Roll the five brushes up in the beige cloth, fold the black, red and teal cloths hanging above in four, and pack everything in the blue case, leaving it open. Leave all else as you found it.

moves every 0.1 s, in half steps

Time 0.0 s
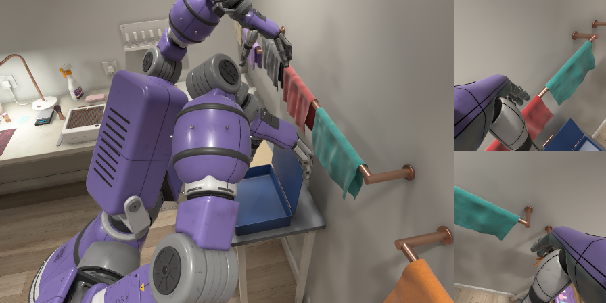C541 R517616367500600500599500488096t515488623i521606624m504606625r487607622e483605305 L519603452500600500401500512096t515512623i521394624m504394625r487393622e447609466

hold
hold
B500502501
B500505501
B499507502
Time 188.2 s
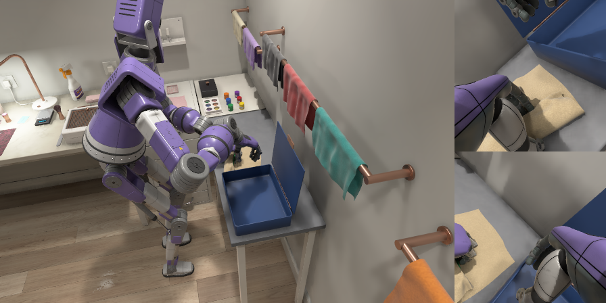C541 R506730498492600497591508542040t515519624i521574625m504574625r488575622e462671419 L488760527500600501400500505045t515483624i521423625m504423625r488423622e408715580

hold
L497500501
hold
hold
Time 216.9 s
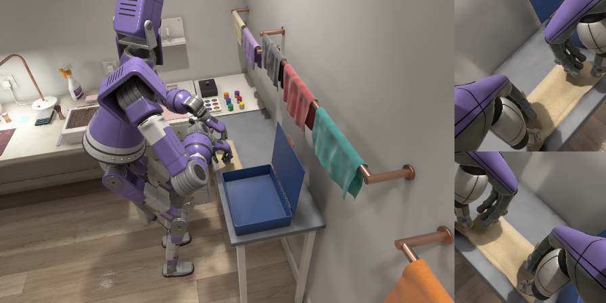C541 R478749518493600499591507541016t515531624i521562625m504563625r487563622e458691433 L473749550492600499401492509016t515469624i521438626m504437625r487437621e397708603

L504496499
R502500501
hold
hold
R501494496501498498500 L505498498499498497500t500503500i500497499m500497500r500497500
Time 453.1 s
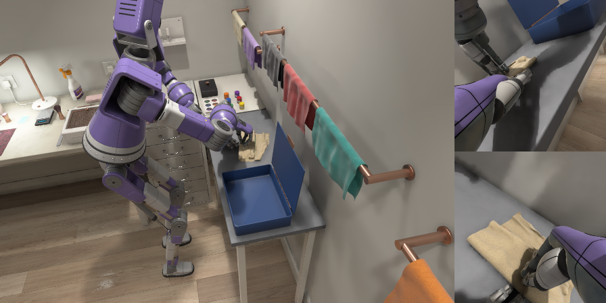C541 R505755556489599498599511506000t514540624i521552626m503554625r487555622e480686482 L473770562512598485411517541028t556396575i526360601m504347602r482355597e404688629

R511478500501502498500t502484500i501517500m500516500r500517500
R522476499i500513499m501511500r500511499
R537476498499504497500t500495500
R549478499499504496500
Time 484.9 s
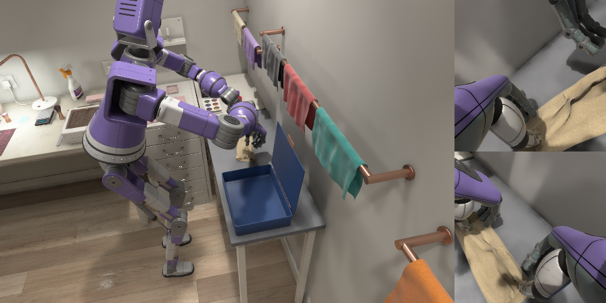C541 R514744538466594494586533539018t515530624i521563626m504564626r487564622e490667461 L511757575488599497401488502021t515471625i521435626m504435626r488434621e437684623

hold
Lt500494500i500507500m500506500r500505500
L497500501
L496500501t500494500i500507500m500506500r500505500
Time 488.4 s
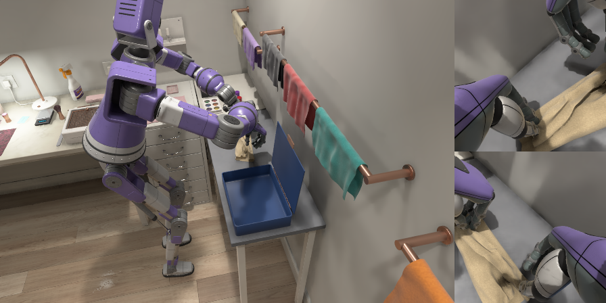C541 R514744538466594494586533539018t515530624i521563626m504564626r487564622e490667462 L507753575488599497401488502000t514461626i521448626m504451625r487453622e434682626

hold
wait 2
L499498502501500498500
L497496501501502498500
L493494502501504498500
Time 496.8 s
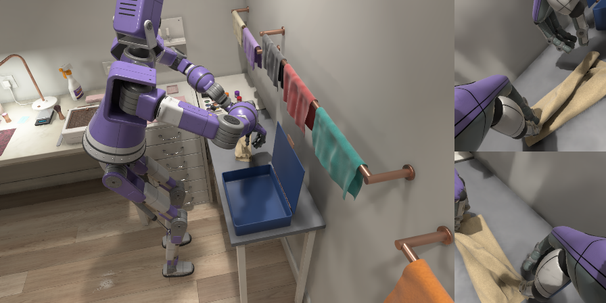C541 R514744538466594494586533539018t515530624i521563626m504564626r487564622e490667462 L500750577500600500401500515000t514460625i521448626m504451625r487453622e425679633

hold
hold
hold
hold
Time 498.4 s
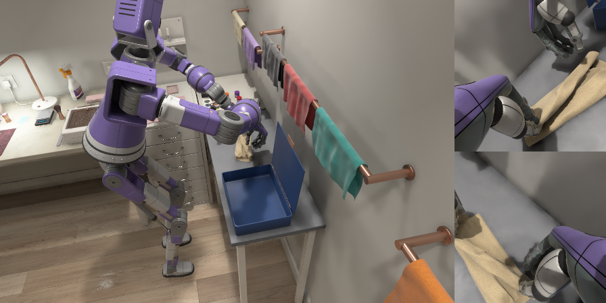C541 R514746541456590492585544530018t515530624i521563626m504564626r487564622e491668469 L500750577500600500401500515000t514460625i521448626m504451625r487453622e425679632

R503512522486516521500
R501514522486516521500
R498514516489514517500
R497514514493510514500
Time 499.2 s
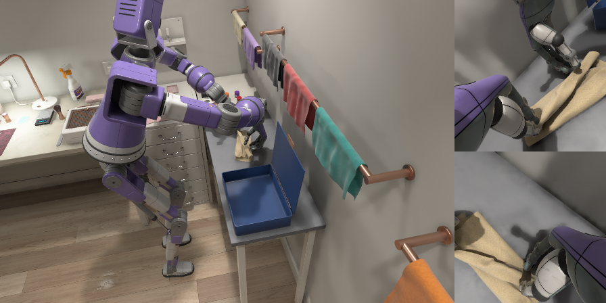C541 R511751546439579490578562512018t515530624i521563626m504564626r487564622e489671485 L500750577500600500401500515000t514460625i521448626m504451625r487453622e425679633

R490514498
R492512499
R494508500
R496504499
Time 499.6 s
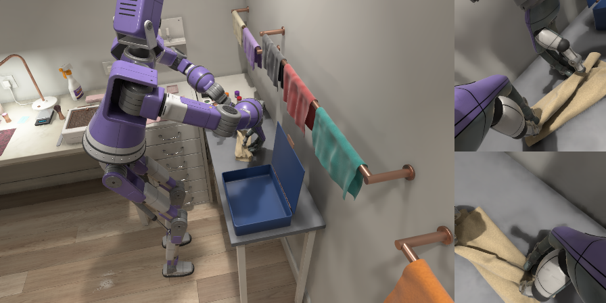C541 R510753546439579490578561513018t515530624i521563626m504564626r487564622e489672484 L500750577500600500401500515000t514460625i521448626m504451625r487453622e425679633

R498502499
R498502499
hold
hold
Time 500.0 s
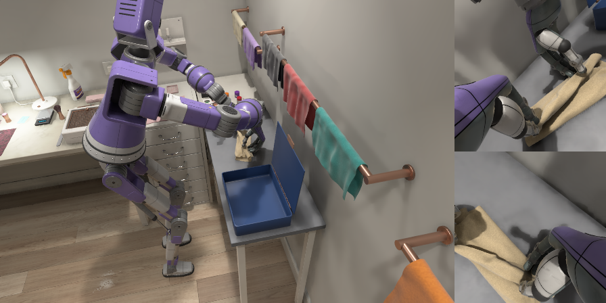C541 R510754545439579490578561513018t515530624i521563626m504564626r487564622e489672484 L500750577500600500401500515000t514460625i521448626m504451625r487453622e425679633

hold
hold
hold
hold
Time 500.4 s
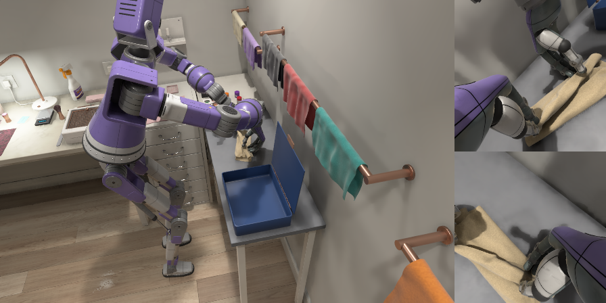C541 R510754545439579490578561513018t515530624i521563626m504564626r487564622e489672484 L500750577500600500401500515000t514460625i521448626m504451625r487453622e425679633

hold
hold
hold
hold
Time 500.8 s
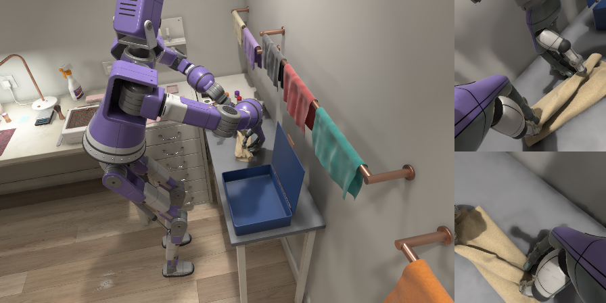C541 R510754545439579490578561513018t515530624i521563626m504564626r487564622e489672484 L500750577500600500401500515000t514460625i521448626m504451625r487453622e425679633

hold
hold
hold
hold
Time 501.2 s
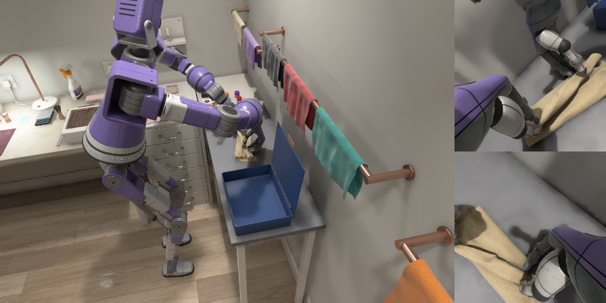C541 R510754545439579490578561513018t515530624i521563626m504564626r487564622e489672484 L500750577500600500401500515000t514460625i521448626m504451625r487453622e425679633

hold
hold
hold
hold
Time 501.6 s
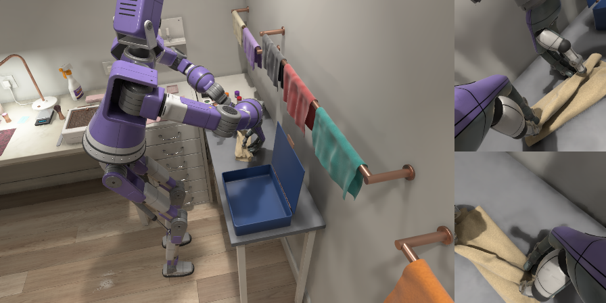C541 R510754545439579490578561513018t515530624i521563626m504564626r487564622e489672484 L500750577500600500401500515000t514460625i521448626m504451625r487453622e425679633

hold
hold
hold
hold
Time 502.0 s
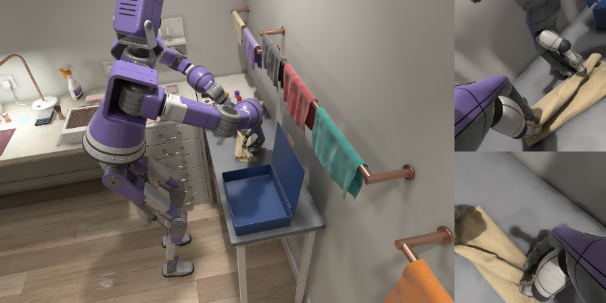C541 R510754545439579490578561513018t515530624i521563626m504564626r487564622e489672484 L500750577500600500401500515000t514460625i521448626m504451625r487453622e425679633

hold
hold
hold
hold
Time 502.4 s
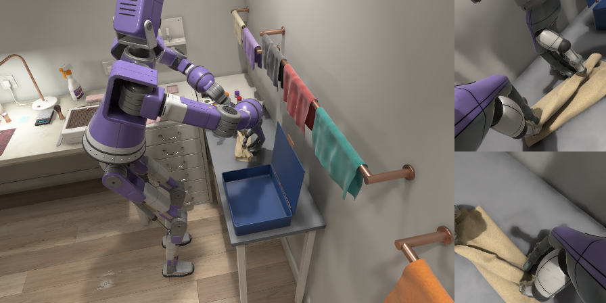C541 R510754545439579490578561513018t515530624i521563626m504564626r487564622e489672484 L500750577500600500401500515000t514460625i521448626m504451625r487453622e425679633

hold
hold
hold
hold
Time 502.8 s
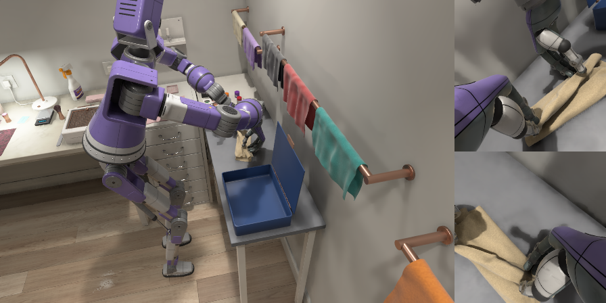C541 R510754545439579490578561513018t515530624i521563626m504564626r487564622e489672484 L500750577500600500401500515000t514460625i521448626m504451625r487453622e425679633

hold
hold
hold
hold
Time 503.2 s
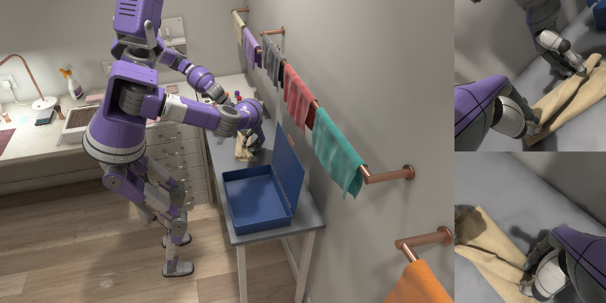C541 R510754545439579490578561513018t515530624i521563626m504564626r487564622e489672484 L500750577500600500401500515000t514460625i521448626m504451625r487453622e425679633

hold
hold
hold
hold
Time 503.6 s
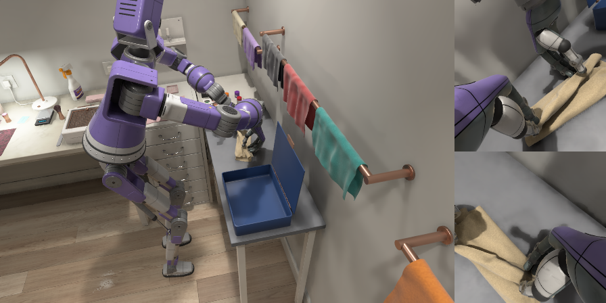C541 R510754545439579490578561513018t515530624i521563626m504564626r487564622e489672484 L500750577500600500401500515000t514460625i521448626m504451625r487453622e425679633

Rt500503500i500496500m500495500r500495500
R498502499t500505500i500494500m500494500r500494500
R496504499i500494499m500494499r500494500
R494506498t500504500i500494499m500494499r500494500
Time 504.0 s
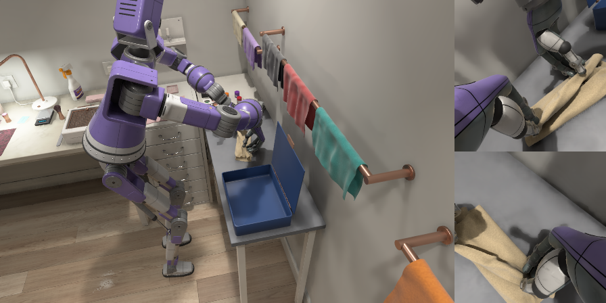C541 R509754545439579490578561513007t515535624i521557625m504557625r487557622e489672484 L500750577500600500401500515000t514460625i521448626m504451625r487453622e425679633

R494504500t500504500i500495500m500495500r500494500
R496504501t500504500m500495500r500494499
R498502499t500504500i500496500m500495500r500494499
Rt500504500i500495500m500495500r500495500
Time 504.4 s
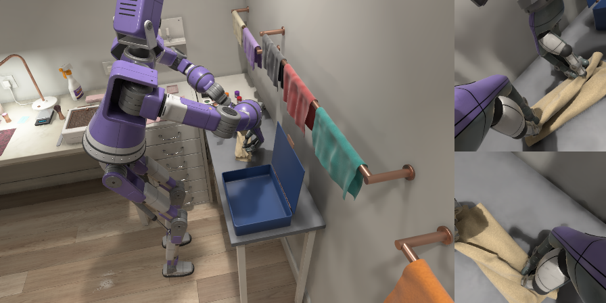C541 R508755545439579490578562513000t516539624i521552626m504551625r487550621e488673483 L500750577500600500401500515000t514460625i521448626m504451625r487453622e425679633

Rt499504500i500495499m500495500
Rt499506500i500495499
Rt500507500
Rt501508499
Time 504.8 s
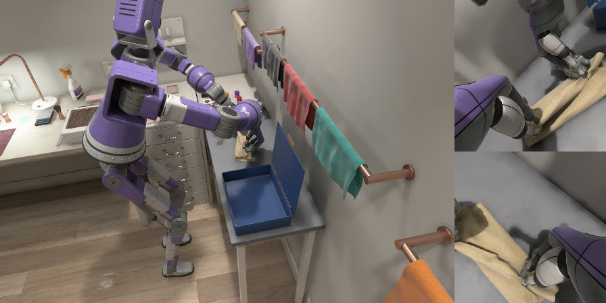C541 R508755545439579490578561513000t514541626i522550626m504548626r487547622e488673483 L500750577500600500401500515000t514460625i521448626m504451625r487453622e425679633

Rt501507497i499497499m500497499
Rt501510496i499493497
Rt501510497m501497498
hold
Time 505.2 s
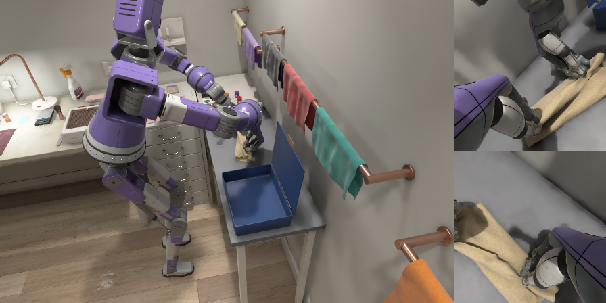C541 R508755545439579490578561513000t514542625i522549625m504548626r487547622e488673483 L500750577500600500401500515000t514460625i521448626m504451625r487453622e425679633

hold
Ri498494498
Rt501509497
hold
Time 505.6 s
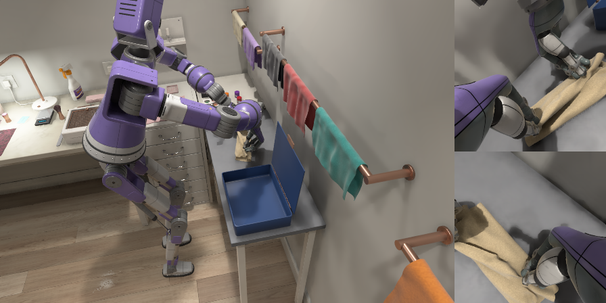C541 R508755545439579490578561513000t514542625i521550626m504548626r487547622e488673483 L500750577500600500401500515000t514460625i521448626m504451625r487453622e425679633

hold
hold
hold
hold
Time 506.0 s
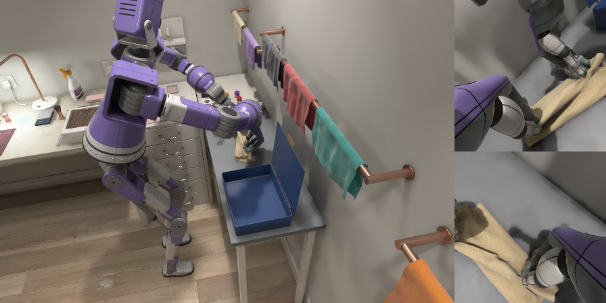C541 R508755545439579490578561513000t514542625i521550625m504548626r487547622e488673483 L500750577500600500401500515000t514460625i521448626m504451625r487453622e425679633

hold
hold
hold
hold
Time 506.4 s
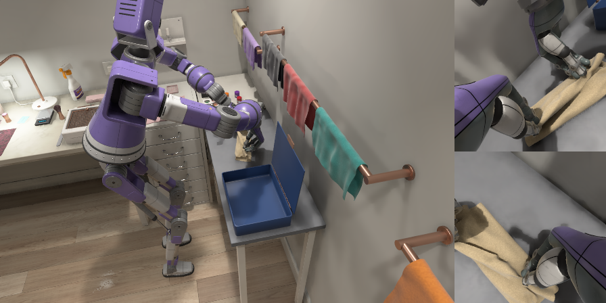C541 R508755545439579490578561513000t514542625i521550625m504548626r487547622e488673483 L500750577500600500401500515000t514460625i521448626m504451625r487453622e425679633

hold
hold
hold
hold
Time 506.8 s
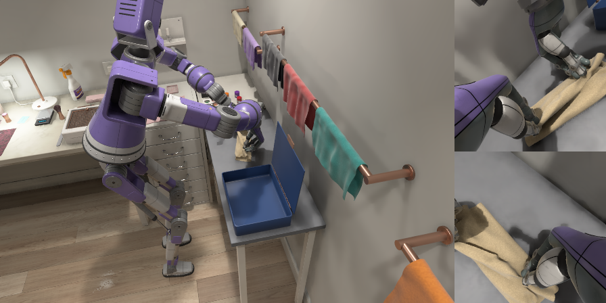C541 R508755545439579490578561513000t514542625i521550625m504548626r487547622e488673483 L500750577500600500401500515000t514460625i521448626m504451625r487453622e425679633

hold
hold
hold
hold
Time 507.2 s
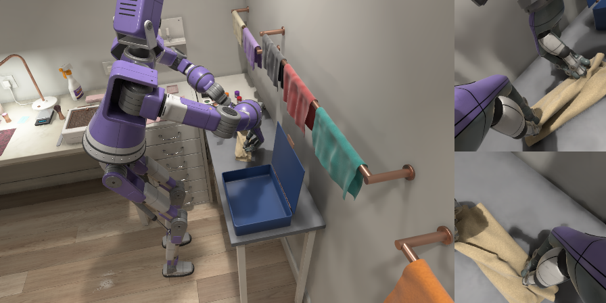C541 R508755545439579490578561513000t514542625i521550625m504548626r487547622e488673483 L500750577500600500401500515000t514460625i521448626m504451625r487453622e425679633

hold
hold
hold
hold
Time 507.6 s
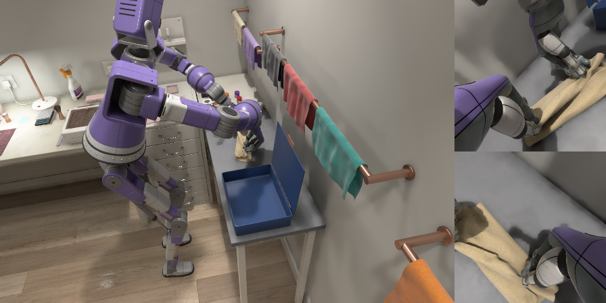C541 R508755545439579490578561513000t514542625i521550625m504548626r487547622e488673483 L500750577500600500401500515000t514460625i521448626m504451625r487453622e425679633

hold
hold
hold
hold
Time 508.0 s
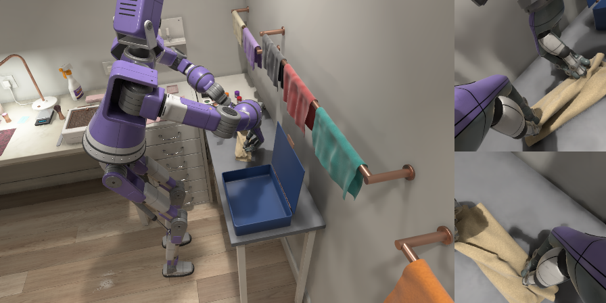C541 R508755545439579490578561513000t514542625i521550625m504548626r487547622e488673483 L500750577500600500401500515000t514460625i521448626m504451625r487453622e425679633

hold
hold
hold
hold
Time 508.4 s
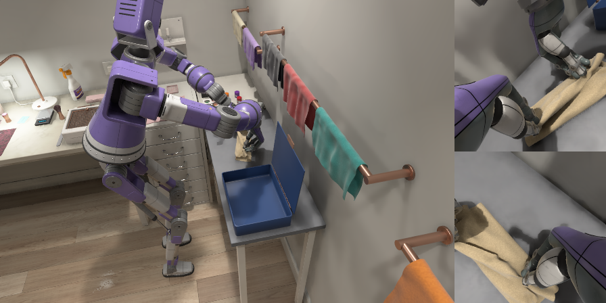C541 R508755545439579490578561513000t514542625i521550625m504548626r487547622e488673483 L500750577500600500401500515000t514460625i521448626m504451625r487453622e425679633

hold
hold
hold
hold
hold
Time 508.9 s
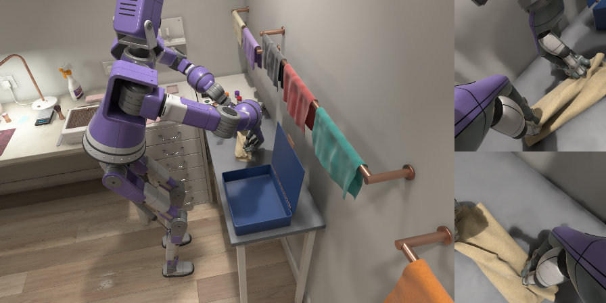C541 R508755545439579490578561513000t514542625i521550625m504548626r487547622e488673483 L500750577500600500401500515000t514460625i521448626m504451625r487453622e425679633

hold
hold
hold
hold
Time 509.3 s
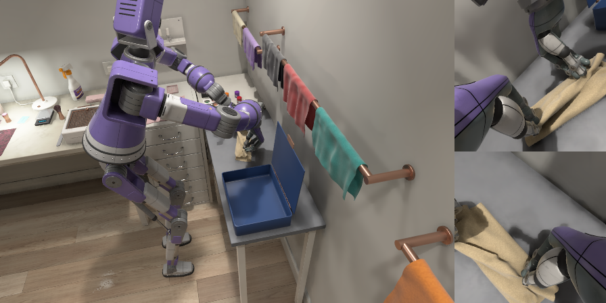C541 R508755545439579490578561513000t514542625i521550625m504548626r487547622e488673483 L500750577500600500401500515000t514460625i521448626m504451625r487453622e425679633

hold
R502498501t501507498i500496499m500499499r500502500 L500500500501500498500
R504496501t501498499i500505500m499508500r500509500 L498500499501500496500
R507492505t501488499i501514500m500516499r499516500 L498500499501500492500
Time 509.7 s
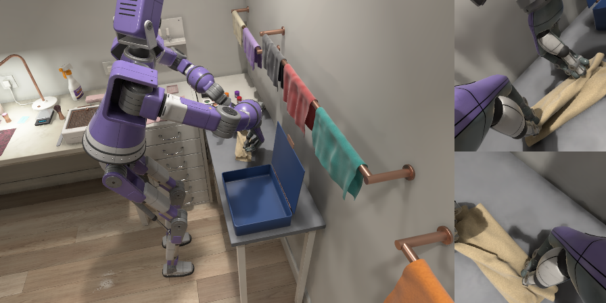C541 R509754545439579490578561513000t514541625i521550626m504550626r487551622e488673483 L500750577501600500401501515000t514460625i521448626m504451625r487453622e424679633

R510490508t501486499i500515501m500513500r500512500 L497500501502500490500
R510488514501498503500i500515500m500510500r501510500 L497500501503500486500
R507486522505494504500i499506499m500505500r501506500 L496500499504500482500
R500486534506490506500 L496502499502500482500
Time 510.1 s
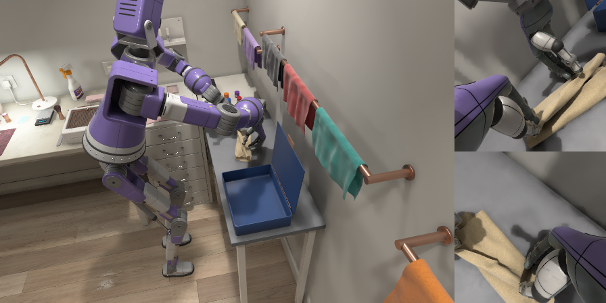C541 R511752548438578490577562515023t515528624i521567626m504565625r488566622e488672486 L499750577510599502402510516000t514460625i521448626m504451625r487453622e421681632

R496488541508488507500 L498500499502500482500
R489492547510488508500 L498500499503500480500
R488496545510488508500 L496500499503500480500
R486500540506490506500 L496502499503500480500
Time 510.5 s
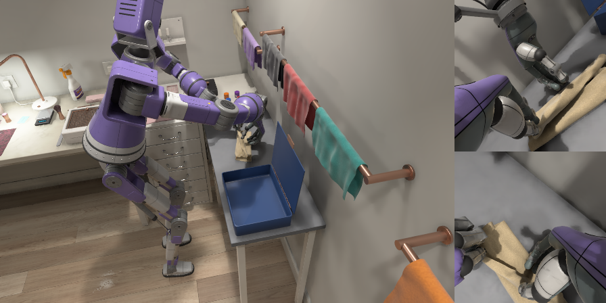C541 R509750557435575489571565525024t515527624i521566625m504566625r488567622e486672494 L499750577524597504404523516000t514460625i521448626m504451625r487453622e416683632

R487504531505494504500 L496502499502500482500e482510496
R486508522 L496502499504500484500
R486510514 L498500499503500486500
R487508508 L500500500502500490500
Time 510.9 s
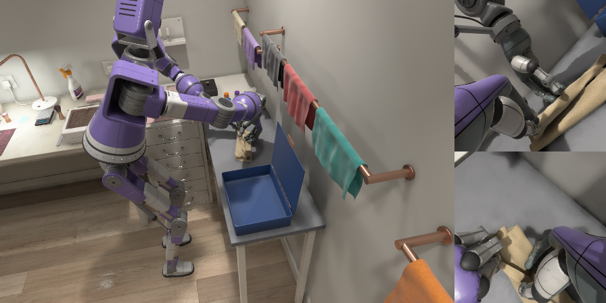C541 R506751562434574489569566529024t515527624i521566625m504566625r488567622e484673499 L499750577535594506407533517000t514460625i521448626m504451625r487453622e412685631

R486508503
R487506500 L500500500501500498500
R488504498
R492502497
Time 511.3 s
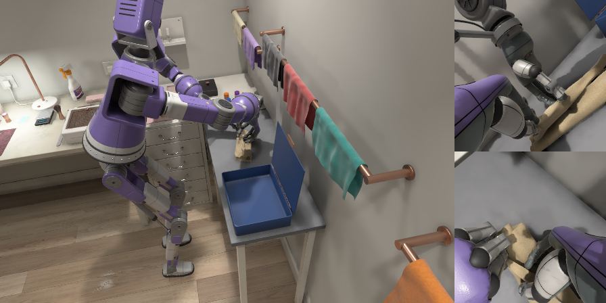C541 R503752562434574489570566529024t515527624i521566625m504566625r488567622e484674498 L499750577537593506408536517000t514460625i521448626m504451625r487453622e411686630

hold
hold
hold
hold
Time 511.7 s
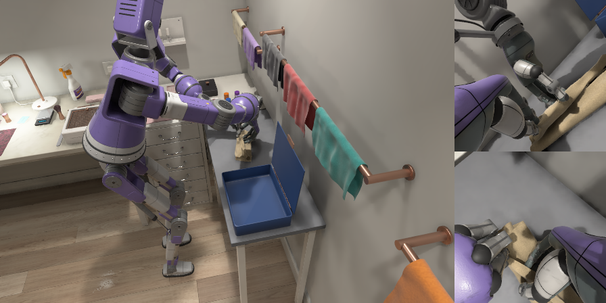C541 R503753562434574489570566528024t515527624i521566625m504566625r488567622e484674497 L499750577537593506408535517000t514460625i521448626m504451625r487453622e411686630

hold
hold
hold
hold
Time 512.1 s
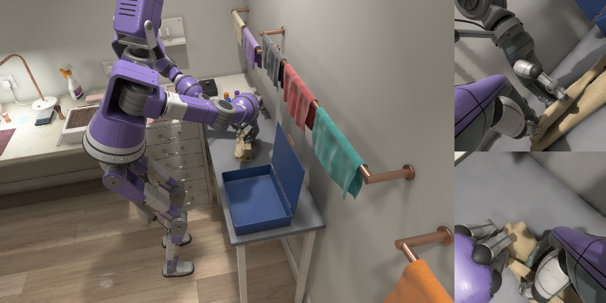C541 R503753562434574489570566528024t515527624i521566625m504566625r488567622e484674497 L499750577537593506408535517000t514460625i521448626m504451625r487453622e411686630

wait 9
Rt500501500r500499500
R498500499t500505500i500496500m500495500r500495500
Rr500495500
Rt500504500i500496500m500495500r500495500
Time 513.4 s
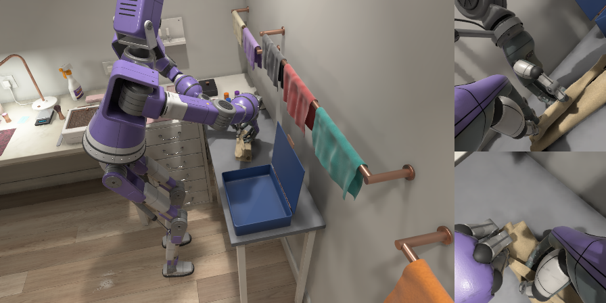C541 R503753562434574489570566529017t515531624i521563625m504563625r488563622e484674497 L499750577537593506408535517000t514460625i521448626m504451625r487453622e411686630

Rt500504500i500496500m500495500r500495500
Rt500504500i500496500m500495500r500495500
Rt500504500i500495500m500495500r500494500
Rt500504500i500495500m500495500r500494500
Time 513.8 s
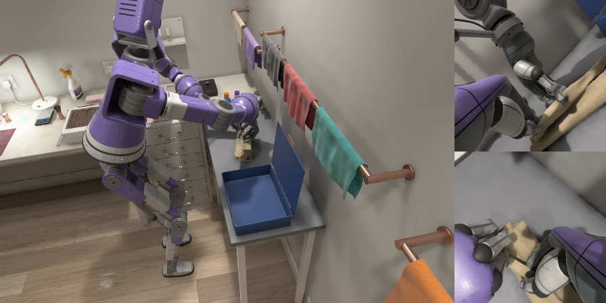C541 R503753562434574489570566528007t515536624i521558625m504557625r488557622e484674497 L499750577537593506408535517000t514460625i521448626m504451625r487453622e411686630

Rt500504500i500495500m500495500r500494500
Rt500504500i500495500m500495500r500494500
Rt500504500i500495500m500495500r500494500
Rt500504500i500494499m500495500
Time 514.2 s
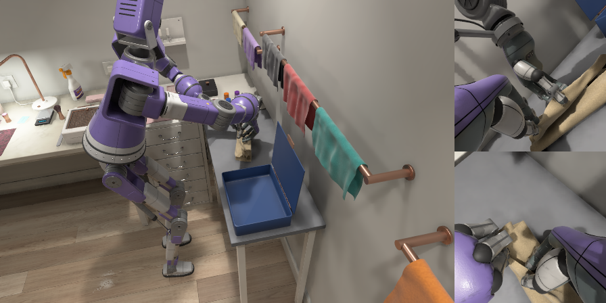C541 R503753562434574489570566528000t515539625i521553626m504550626r487549622e484674497 L499750577537593506408535517000t514460625i521448626m504451625r487453622e411686630

Rt500506500i500494499
Rt500507499i500494498
Rt500507498m500497499
Rt501512496i499492498m501496498
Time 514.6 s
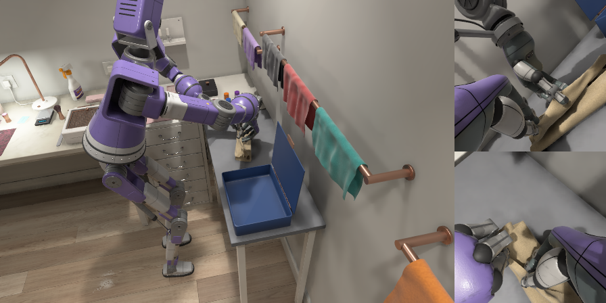C541 R503753562434574489570566528000t515539626i521551626m504548626r488547622e484674497 L499750577537593506408535517000t514460625i521448626m504451625r487453622e411686630

hold
R500502500
Rm500496498
hold
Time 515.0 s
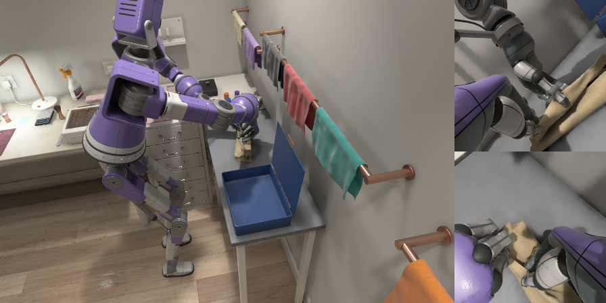C541 R503753562434574489570566528000t515540625i521552626m504548626r488547622e484675497 L499750577537593506408535517000t514460625i521448626m504451625r487453622e411686630

hold
R498500499
hold
hold
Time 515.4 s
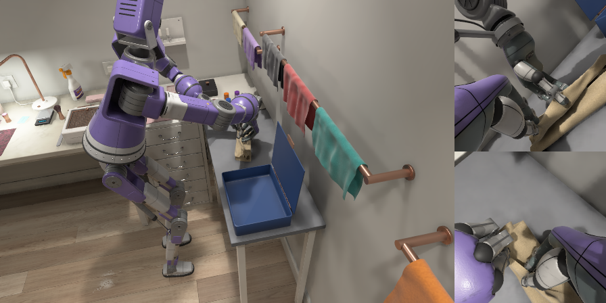C541 R502753562434574489570566529000t515540625i521552626m504548626r488547622e484675497 L499750577537593506408535517000t514460625i521448626m504451625r487453622e411686630

hold
hold
hold
hold
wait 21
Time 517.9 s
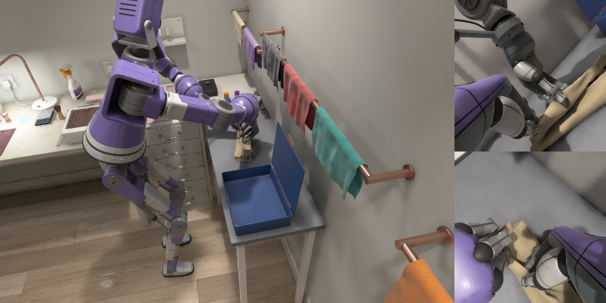C541 R503753562434574489570566528000t515540625i521552626m504548626r488547622e484675497 L499750577537593506408535517000t514460625i521448626m504451625r487453622e411686630

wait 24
Rt501510496
Rt501505498i499497499m500501499r500504500
Rt500498499i500504500m500508499r500508500
Rt500494499i500508499m500513500r500511500
Rt501493499i500509499
